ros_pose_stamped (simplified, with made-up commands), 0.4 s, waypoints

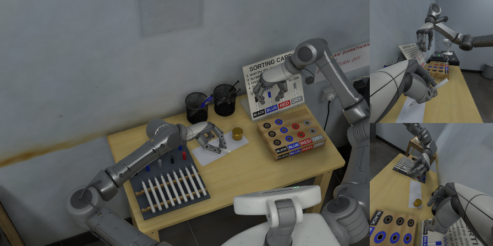R 641 -288 184, 1 0 -100, 34 94 0, 35, tips 14 25 134, 26 77 135, 7 76 135, -11 44 71. L 560 -62 107, -44 -46 -78, -48 85 -23, 4, tips 17 -43 134, 25 -64 136, 7 -64 134, -11 -40 65. Base. Camera -451 394 1602, 60 -20 -77, -35 -94 -3
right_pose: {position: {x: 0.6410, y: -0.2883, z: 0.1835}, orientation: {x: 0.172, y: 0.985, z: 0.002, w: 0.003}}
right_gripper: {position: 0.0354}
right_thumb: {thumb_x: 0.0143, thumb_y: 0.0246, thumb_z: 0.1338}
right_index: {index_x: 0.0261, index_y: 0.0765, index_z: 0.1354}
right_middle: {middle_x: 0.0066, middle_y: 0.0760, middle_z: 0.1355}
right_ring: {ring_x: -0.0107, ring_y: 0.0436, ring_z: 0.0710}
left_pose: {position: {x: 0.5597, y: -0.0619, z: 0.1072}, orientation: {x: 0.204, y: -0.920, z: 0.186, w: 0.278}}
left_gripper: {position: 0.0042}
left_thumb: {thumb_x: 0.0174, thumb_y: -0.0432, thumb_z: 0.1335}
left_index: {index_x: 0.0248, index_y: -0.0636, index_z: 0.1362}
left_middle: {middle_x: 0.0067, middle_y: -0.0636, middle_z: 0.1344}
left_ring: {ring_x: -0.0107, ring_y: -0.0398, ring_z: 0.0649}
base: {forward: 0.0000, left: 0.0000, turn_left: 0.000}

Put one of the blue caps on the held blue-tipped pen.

right_pose: {position: {x: 0.6419, y: -0.2762, z: 0.1803}, orientation: {x: 0.168, y: 0.986, z: 0.002, w: 0.002}}
right_gripper: {position: 0.0267}
right_thumb: {thumb_x: 0.0146, thumb_y: 0.0294, thumb_z: 0.1338}
right_index: {index_x: 0.0261, index_y: 0.0715, index_z: 0.1354}
right_middle: {middle_x: 0.0066, middle_y: 0.0720, middle_z: 0.1355}
right_ring: {ring_x: -0.0107, ring_y: 0.0436, ring_z: 0.0711}
left_pose: {position: {x: 0.5387, y: -0.0915, z: 0.1193}, orientation: {x: 0.030, y: -0.974, z: 0.216, w: 0.063}}
left_gripper: {position: 0.0000}
left_thumb: {thumb_x: 0.0224, thumb_y: -0.0693, thumb_z: 0.1215}
left_index: {index_x: 0.0225, index_y: -0.0463, index_z: 0.1292}
left_middle: {middle_x: 0.0058, middle_y: -0.0520, middle_z: 0.1287}
